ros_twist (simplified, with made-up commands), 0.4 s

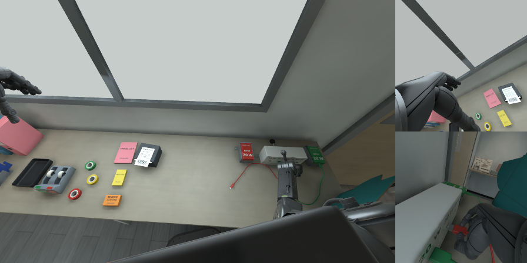R 364 -590 46, 42 -17 -89, -31 -95 3, 4, tips 12 28 90, 15 52 93, 6 37 53, -9 36 47, -19 35 42. L 467 326 587, 0 0 -100, -100 0 0, 81, tips 13 10 103, 18 -89 104, 3 -90 105, -11 -90 102, -24 -88 86. Base. Head -12 52. Camera 126 -15 819, 60 -13 -79, -21 -98 0

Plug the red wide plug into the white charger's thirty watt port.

right_twist: {linear: {x: 0.005, y: 0.001, z: -0.001}, angular: {x: -0.01, y: -0.06, z: -0.13}}
right_gripper: {position: 0.000}
right_thumb: {thumb_x: 0.000, thumb_y: 0.000, thumb_z: 0.000}
right_index: {index_x: 0.000, index_y: 0.000, index_z: 0.000}
right_middle: {middle_x: 0.000, middle_y: 0.000, middle_z: 0.000}
right_ring: {ring_x: 0.000, ring_y: 0.000, ring_z: 0.000}
right_little: {little_x: 0.000, little_y: 0.000, little_z: 0.000}
left_twist: {linear: {x: 0.000, y: 0.000, z: 0.000}, angular: {x: 0.00, y: 0.00, z: 0.00}}
left_gripper: {position: 0.081}
left_thumb: {thumb_x: 0.000, thumb_y: 0.000, thumb_z: 0.000}
left_index: {index_x: 0.000, index_y: 0.000, index_z: 0.000}
left_middle: {middle_x: 0.000, middle_y: 0.000, middle_z: 0.000}
left_ring: {ring_x: 0.000, ring_y: 0.000, ring_z: 0.000}
left_little: {little_x: 0.000, little_y: 0.000, little_z: 0.000}
cmd_vel: {linear: {x: 0.000, y: 0.000}, angular: {z: 0.000}}
head: {pan: 0.00, tilt: 0.00}
